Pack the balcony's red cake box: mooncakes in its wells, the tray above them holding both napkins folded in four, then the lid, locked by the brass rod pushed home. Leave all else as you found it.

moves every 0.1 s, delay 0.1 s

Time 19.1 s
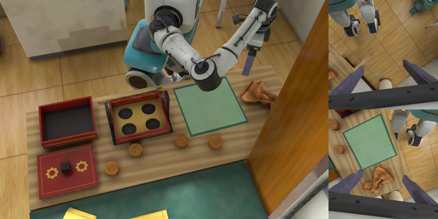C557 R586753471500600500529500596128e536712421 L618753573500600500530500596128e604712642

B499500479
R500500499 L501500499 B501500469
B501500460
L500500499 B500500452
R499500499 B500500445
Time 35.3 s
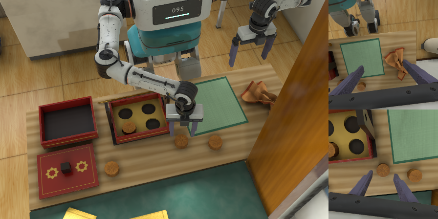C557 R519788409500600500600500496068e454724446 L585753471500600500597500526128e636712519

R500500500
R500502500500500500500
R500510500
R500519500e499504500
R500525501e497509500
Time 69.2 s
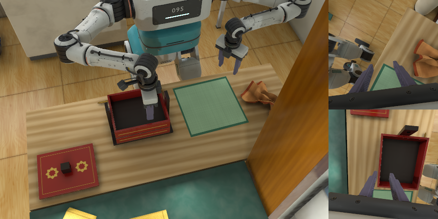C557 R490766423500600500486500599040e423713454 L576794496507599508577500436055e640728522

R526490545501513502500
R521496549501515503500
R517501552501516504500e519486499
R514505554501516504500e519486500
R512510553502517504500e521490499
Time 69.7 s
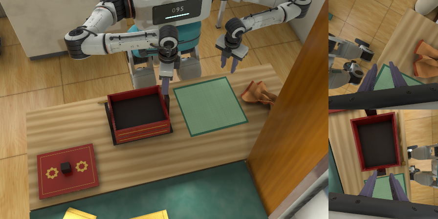C557 R504762449496600500511500599040e433706452 L576794496507599508577500436039e640727522

R511516550502516504500e524494498
R510528543501511502500e522502496
R509539535501506501500e520510494
R506548525e517517493
R504550516
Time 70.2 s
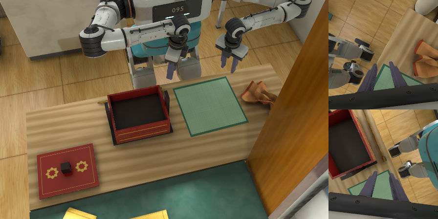C557 R511777475490599503534501594040e448706449 L576794496507599508577500436039e640728522

R503543511
R503532508
R501518504
hold
hold
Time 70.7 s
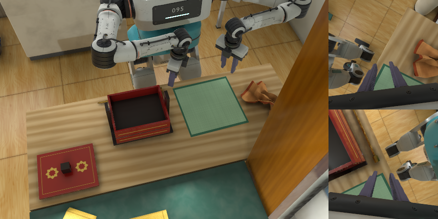C557 R512794479490599503534500594040e452714447 L576794496507599508577500436039e640728522

hold
R501509499 L500510500
R500519499 L500519500500500501500
R500523500500501500500 L500523500
R500521500 L501521500
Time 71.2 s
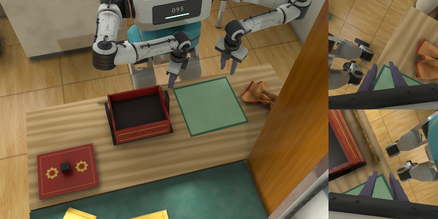C557 R512799479490599504534500594040e452716447 L576799496507599508577500436039e640730522

R500517499 L500517500
R500512499 L500512500
R500506500 L500506500
hold
hold
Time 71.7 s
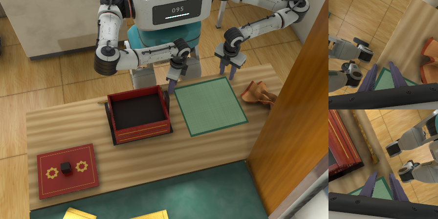C557 R512806479490599503535500594040e453721446 L576807496507599508577500436039e640734523

R500500500500500500461 L500501500500500500460
L500502500
hold
hold
hold
R500500500
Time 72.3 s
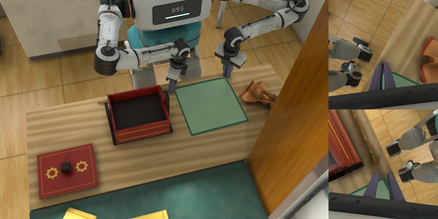C557 R512806479490599503535500594017e453721446 L576807496507599508577500436001e640734523

hold
hold
hold
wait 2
R500490498500497500500 L499492499501504500500
R500479496500493501500 L499480496501507500500
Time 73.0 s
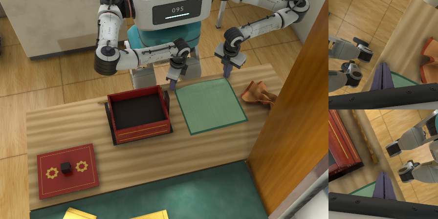C557 R512806479490599503535500594001e453721446 L576807496507599508577500436001e640734523

R500468494500490501500e500479504 L498467493500510499500
R501461493501488502500 L498460492501512499500
R501457492501487502500 L498457492501513499500
R501459492500487502500 L499458492501513499500
R501466494500489501500 L499466493501511499500
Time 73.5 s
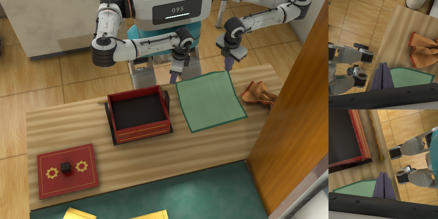C557 R513789476488599502516500599001e452711448 L575789493509599508563500422001e638725518

R501476496500492501500 L499476495501508499500
R500488498500496501500 L499487498e496489496
L500496499
hold
hold
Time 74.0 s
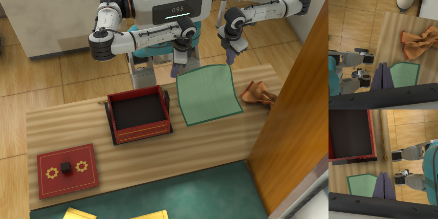C557 R513777474486599501504500600001e452706449 L575777491511599507553500415001e636719516

hold
R500500500
hold
hold
hold
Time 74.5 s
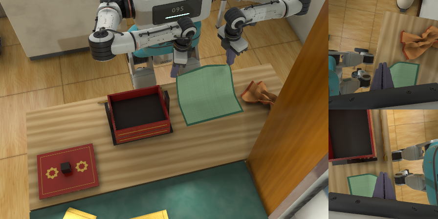C557 R513778474486599501504500600001e452706449 L575778490511599508553500415001e636719516

hold
hold
hold
hold
hold
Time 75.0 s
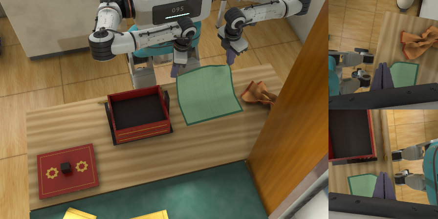C557 R513778474486599501504500600001e452706449 L575778490511599508553500415001e636719516

hold
hold
R503500491500496500500 L503500491500504500500
R506500480500491499500 L506500481500509500500
R510500471500487499500 L510500472500513500500e498496497
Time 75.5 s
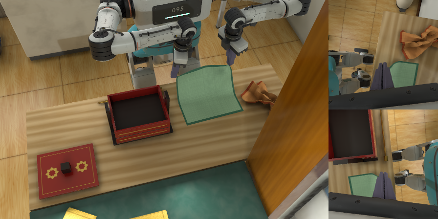C557 R513777472486599500502500600001e452706449 L575778489512599507551500414001e635719515

R513499465500484499500 L512499466500515500500e497493496
R513501462500482500500 L513501463500517501500e496497494
R513505461500482500500 L512505462499518501500e496502493
R513509463500482499500 L512509463499518501500
R513513465500482499500e506509498 L512513464499517500500
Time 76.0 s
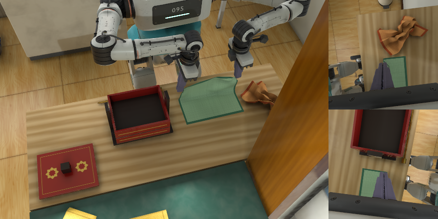C557 R519778453487599497472499596000e453711448 L581778471512599504524501403001e633718512

R512519467499482499500e506510498 L511519466499517500500
R511524470499482499500e506513498 L510524470499518501500
R510528474500482498500 L509528474499518501500
R508531478500483499500 L507531478499517500500
R506531484499484499500 L505531484499516500500
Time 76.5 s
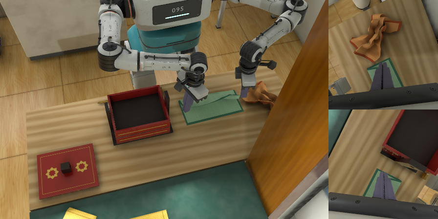C557 R525789436490599494442499581000e457718446 L587789453511599500491501400001e631724507

R504529490499486499500 L504530490499514501500
R502525494500489499500 L502525494499511501500
R502520495500491499500 L501520495499509500500
R501511497 L500511497499505500500
hold
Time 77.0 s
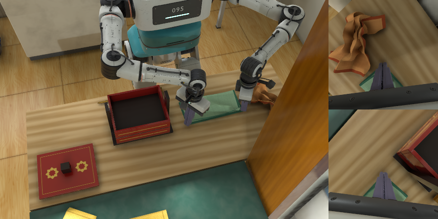C557 R527804430493599492424500565000e458726446 L588804447510599497467501405001e630731506

R500500501
hold
R500500500500499500500
hold
R500500500500500500518 L500500500500500500517
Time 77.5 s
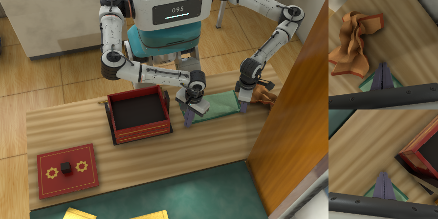C557 R527805430493599492423500564000e458727446 L588805447510599497467500406001e630732506

hold
hold
hold
hold
hold
hold
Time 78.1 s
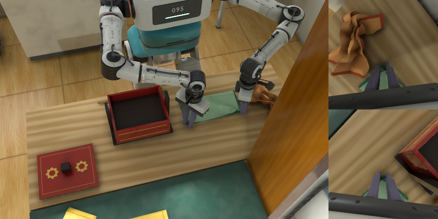C557 R527805430493599492423500564019e458727446 L588805447510599497467500406018e630732506

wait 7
R500488500500500500518 L500488500500500500518
R500476501500501500500e499484501 L500477501500499500500
R500472504500507500500 L499472504500494500500
R500475507500514499500 L498474506499486501500
R500484507500523498500 L497484506499476501500
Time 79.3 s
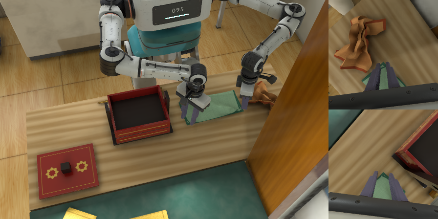C557 R527796431493599492428500569037e458722446 L588796448510599497473500404021e630729507

R499493506500531499500 L497494506499469501500
R500499506500535499500 L497499505499466502500
R501500507500535498500e501498500 L498500506499465502500
R501500508500535498500e499498500 L498500506499465501500
R500501507499536498500e498498500 L497501506499465501500
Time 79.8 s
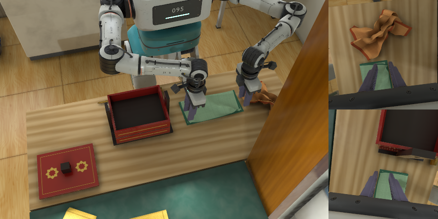C557 R527792435493600496480503598037e457720446 L587793451508600500532497405036e631728508

R500502508499535498500e498499500 L496502507499464502500
R500502508500535498500e497499500 L496502507498464502500
R501502508500535498500 L497502507498465502500
R501502508500535498500 L497502507499465502500
R501502509500535498500 L497502507499465501500
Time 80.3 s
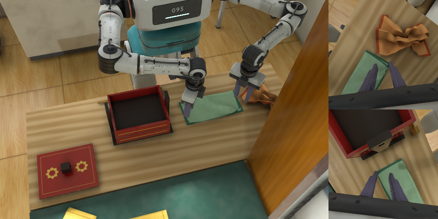C557 R528793439495600499545503589037e456719446 L585793455504600501584497447036e632729510

R501502508500536498500 L496501507499465501500e503499504
R501502508500536498500 L496501506499465502500e504498506
R500502508500534498500 L497502506499466502500
R500501507500530498500e496497500 L497502506499470501500
R501501505500524498500e497497500 L497501505499476501500
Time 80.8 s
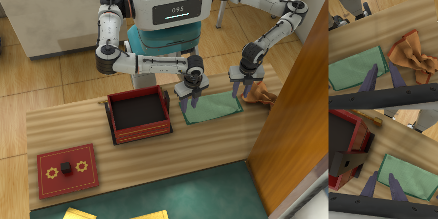C557 R528795444499600500590501543037e454720446 L583795459501600501600499509036e634729512

R501501503500514499500e499499500 L499501502499486501500
R500500501 L500501500
hold
hold
L499510500500500501500
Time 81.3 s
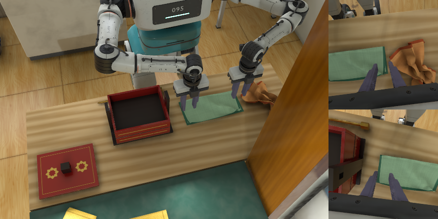C557 R528795445500600500596500526037e453719446 L583795460500600500597500526036e635730514

L499521500500500502500
L500524500500500503500
L499521500
L500517500499500501500
L500513500
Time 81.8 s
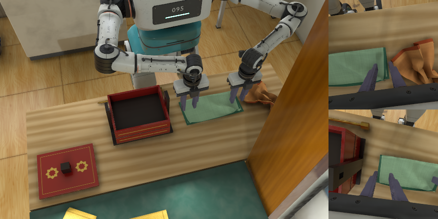C557 R528795445500600500596500527037e453719446 L582805460497600500596503526036e636734515

L500507500
hold
L500504500
hold
L500504500500500501464
hold
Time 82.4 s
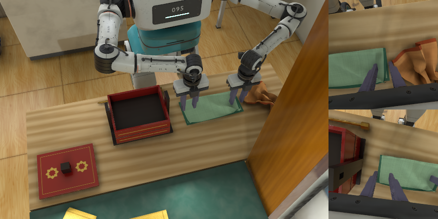C557 R528795445500600500596500527037e453719446 L582807460497600499596503526036e636735515

hold
hold
hold
hold
hold
hold
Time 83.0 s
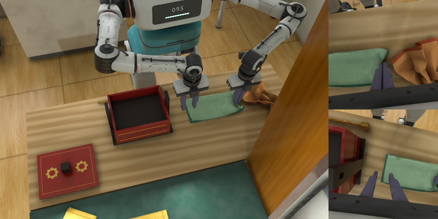C557 R528795445500600500596500527037e453719446 L582807459496600499596504526002e636735515

hold
L500497501501500498500
L500489500
L495480498500500501500
L489476497499500504500
L488480497499500505500
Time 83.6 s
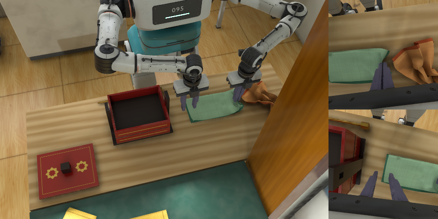C557 R528795445500600500596500527037e453719446 L581801459496600499596504526002e635734514

L490486497499500505500
L495492498
L499497499500500502500
hold
L500501500500500500500
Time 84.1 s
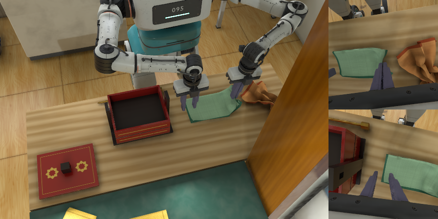C557 R528795445500600500596500527037e453719446 L577795458489599498596511526002e635732514

hold
R501502501
R504507505500500499500
R507512509500500497500
R506518508
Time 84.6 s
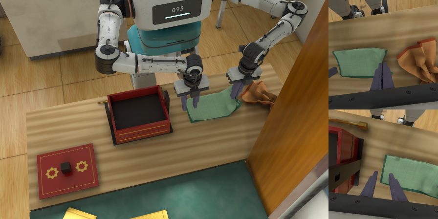C557 R529797446501600500596499527037e454719446 L577795458490599498596510526002e635732514

R503521504501500499500
R501518502
R500514501500500499500
R500511500
R500510499
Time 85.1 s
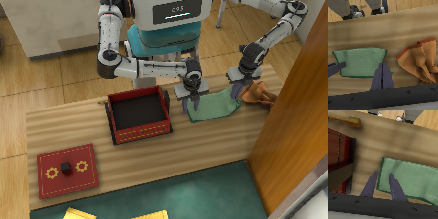C557 R531806448504600501596496527037e455725446 L577795458490599498596510526002e635732514

hold
hold
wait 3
R500505500500500499463
hold
hold
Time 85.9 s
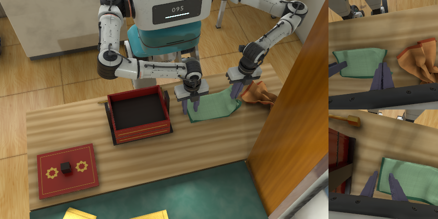C557 R531807448503600500596497527037e455726446 L577795458490599498596510526002e635732514

hold
hold
hold
hold
hold
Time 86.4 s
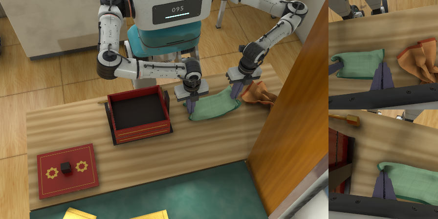C557 R531807448504600500596496527002e454726446 L577795458490599498596511526002e635732514

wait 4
R499504500
R500498500500500503500
R503490501
R511480503500500499500e507488501
R516476505501500496500e504488501
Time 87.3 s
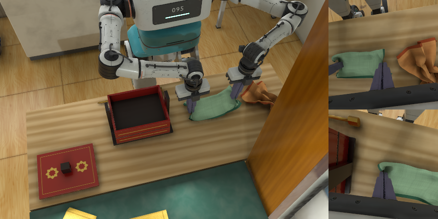C557 R532804448502600501596498527002e457723446 L577796458490599498596510526002e635732514

R516480505501500495500e501492501
R512487503501500495500e499495501
R507493502501500496500e498499500 Le500497500
R502497500
hold
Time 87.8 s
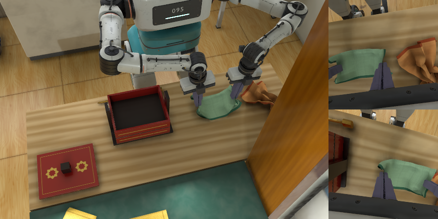C557 R539796450510599502596490527002e457721446 L577795458490599498596510526002e635732514

hold
hold
hold
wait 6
R499486501501501499500 L497487500499500501500
R499471501501502498500 L494471500499501503500
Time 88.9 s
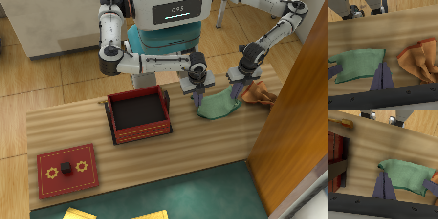C557 R538795450510599502596489526002e457721446 L577795458490599498596511526002e636732514

R497457501501502496500 L491457500499502504500
R494450500502502495500 L488451499499503505500
R486450498502502496500e478480504 L481450497499502504500
R479453496502501498500e475479506 L473453495499501503500e488477483
R471458494 L465458493
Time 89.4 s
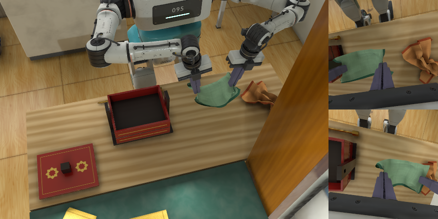C557 R534770450518598504596482522002e449712447 L570771457482598496596518523002e634724512

R465463492 L461463492
R462466491500500500500 L459466491
R460467491 L458467490
R457470490 L455471489
R455474489 L452476488e462479477
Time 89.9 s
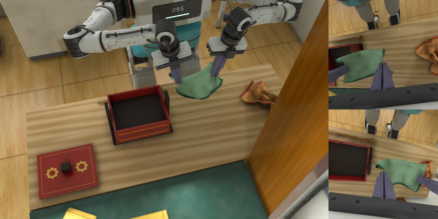C557 R514750446519598504596481522002e431706452 L547751453482598496596519522002e619711498

R452481488e464499515 L450484488e460482479
R450487487500500499500 L449491487e458487480
R449493487 L448498486
R447497486501500500500 L448502486
R447498486501500500500 L450505487
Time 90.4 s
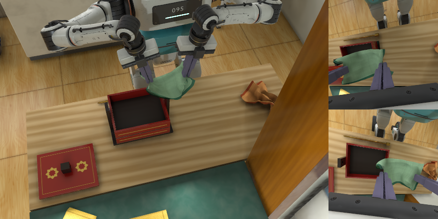C557 R486742440520598504595479522002e411707461 L519745447482598497596518522002e595703486

R449500487500500499500 L452509487
R459507489 L458522489
R470516492501500500500 L466536491e475514492
R483521495501500500500 L479546493e489519493
R491522497 L488551496e497524493
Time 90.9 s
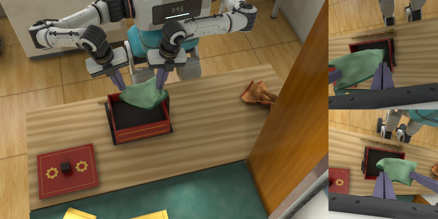C557 R464746434522597506595477522002e397715471 L496757442482598496596518522002e573706481

R495522499500501499500 L493551499e501526494
R497522499 L494548499e500525495
R499523500 L495541499e501521497
R502524501 L497535499e501518498
R503522501 L499530500e500515498
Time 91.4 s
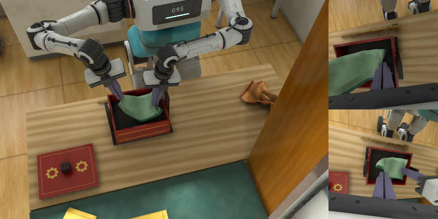C557 R462759434523597506595476521002e393720475 L493782441481598496596519522002e572719478

R502518500 L499525500e500511499
R501511500 L499515500
hold
hold
hold
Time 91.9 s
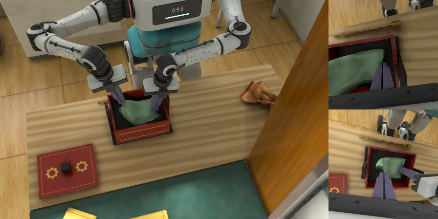C557 R462766434523597506595476521002e392722476 L492791441481598496596519522002e572724477

hold
hold
hold
L501500500500500500513
hold
L500500500
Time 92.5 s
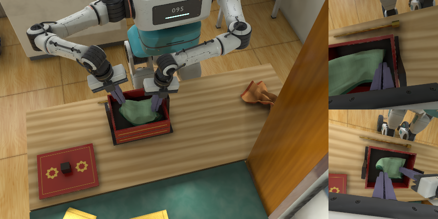C557 R462765434523597506595476521002e392722476 L492791441482598496596519522002e572724477

hold
hold
hold
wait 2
L502488500
L505474501
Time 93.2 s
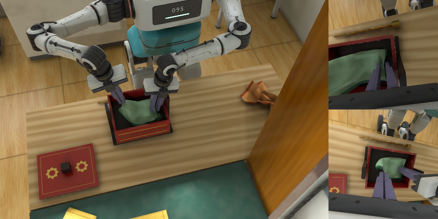C557 R462765434523597506595476521002e392722476 L492791441482598496596519522015e572724477

L509461502
R502500501 L512454503
R512500503499500503500 L517452503
R523501506498499507500e517490482 L523456504500501499500e516476507
R535507509497499511500e529486472 L536470504499502497500e524480509
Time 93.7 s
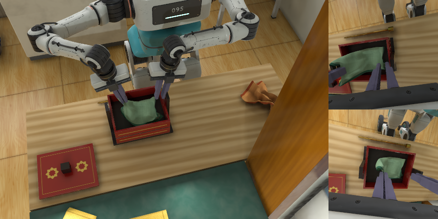C557 R466766435520598505595479522002e393722474 L499768442482598495596519522015e577714479

R542515511496500513500 L547484503498503494500
R541525510496500514500 L553496502497504493500
R535533509496500514500 L554502502497504493500
R525536506496500512500 L554506502497504493500
R516534504497500510500 L554506502497504493500e535500516
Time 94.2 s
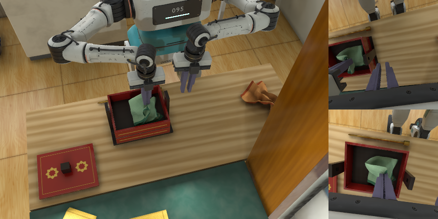C557 R486778440494600499597506523002e415717457 L526762443491599491598510515015e594709484

R509529502498500508500 L554507502498504493500e534500518
R505524501498500507500 L554508501497503493500e532502519
R502514501 L553512500497501495500e533507521
L551514499497499497500e533510523
L550516498497497498500e532512525
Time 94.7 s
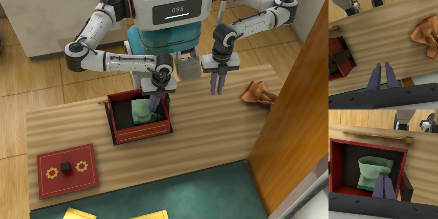C557 R490790440482598496596519522002e428720450 L556767443501599485599501510015e614711494

L550517497497496499500e529512526
L549519497497496499500e527513527
L549520497496496499500e524513527
L549520496496496499500
L549520496496496499500
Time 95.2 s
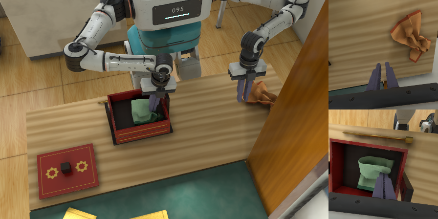C557 R490790440482598496596518522002e427720450 L583778440504597478599500517015e630718508

L549520495496496499500
L549519494497497499500
L548516489497498499500
L546513485e505506510
L538510486e502503504
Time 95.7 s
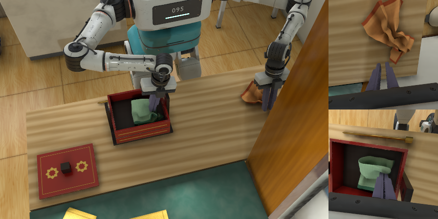C557 R490790440482598496596519522002e427720450 L610788435506596472598501522015e639725521

L527507489499500499500e500500500
L514504494e500500500
Le500500500
hold
hold
